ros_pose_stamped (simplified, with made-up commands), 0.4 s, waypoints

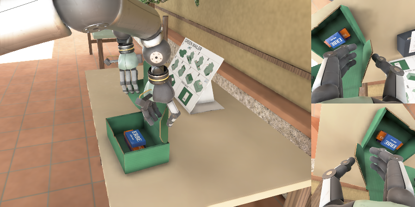R 613 -137 198, 13 9 -99, -53 85 1, 36, tips 0 -30 144, 23 25 147, 0 25 147, -23 25 146. L 608 134 198, 12 -9 -99, 53 85 -1, 38, tips 0 31 144, 23 -24 147, 0 -24 146, -23 -25 147. Base. Camera 318 -783 631, 34 81 -47, 92 -38 1
right_pose: {position: {x: 0.6130, y: -0.1368, z: 0.1984}, orientation: {x: -0.273, y: 0.959, z: 0.027, w: 0.073}}
right_gripper: {position: 0.0365}
right_thumb: {thumb_x: 0.0000, thumb_y: -0.0296, thumb_z: 0.1438}
right_index: {index_x: 0.0230, index_y: 0.0245, index_z: 0.1468}
right_middle: {middle_x: 0.0000, middle_y: 0.0246, middle_z: 0.1466}
right_ring: {ring_x: -0.0230, ring_y: 0.0251, ring_z: 0.1464}
left_pose: {position: {x: 0.6084, y: 0.1343, z: 0.1976}, orientation: {x: 0.273, y: 0.959, z: -0.027, w: 0.070}}
left_gripper: {position: 0.0381}
left_thumb: {thumb_x: 0.0000, thumb_y: 0.0314, thumb_z: 0.1444}
left_index: {index_x: 0.0230, index_y: -0.0242, index_z: 0.1468}
left_middle: {middle_x: 0.0000, middle_y: -0.0244, middle_z: 0.1463}
left_ring: {ring_x: -0.0230, ring_y: -0.0248, ring_z: 0.1465}
base: {forward: 0.0000, left: 0.0000, turn_left: 0.000}

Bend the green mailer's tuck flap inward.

right_pose: {position: {x: 0.6202, y: -0.1429, z: 0.2499}, orientation: {x: -0.356, y: 0.931, z: 0.033, w: 0.070}}
right_gripper: {position: 0.0359}
right_thumb: {thumb_x: 0.0000, thumb_y: -0.0283, thumb_z: 0.1450}
right_index: {index_x: 0.0230, index_y: 0.0260, index_z: 0.1468}
right_middle: {middle_x: 0.0000, middle_y: 0.0259, middle_z: 0.1466}
right_ring: {ring_x: -0.0230, ring_y: 0.0263, ring_z: 0.1464}
left_pose: {position: {x: 0.6153, y: 0.1408, z: 0.2414}, orientation: {x: 0.364, y: 0.928, z: -0.036, w: 0.067}}
left_gripper: {position: 0.0374}
left_thumb: {thumb_x: 0.0000, thumb_y: 0.0286, thumb_z: 0.1444}
left_index: {index_x: 0.0230, index_y: -0.0274, index_z: 0.1466}
left_middle: {middle_x: 0.0000, middle_y: -0.0277, middle_z: 0.1464}
left_ring: {ring_x: -0.0230, ring_y: -0.0275, ring_z: 0.1465}
base: {forward: 0.0001, left: 0.0001, turn_left: 0.000}
